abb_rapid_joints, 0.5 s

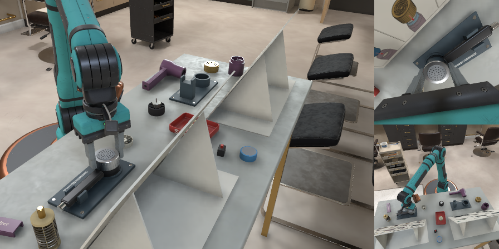R joints 55 7 99 0 75 166, 442 -535 47, 0 0 -100, -65 -76 0, 57. Camera 726 -1110 537, -14 83 -54, 98 19 4
MoveAbsJ [54.5,6.8,98.7,0.0,74.7,165.7], vmax, fine, tool0;
g_MoveTo 56.6;

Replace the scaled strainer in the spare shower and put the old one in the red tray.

MoveAbsJ [54.7,6.7,98.9,0.3,74.3,167.7], vmax, fine, tool0;
g_MoveTo 80.4;
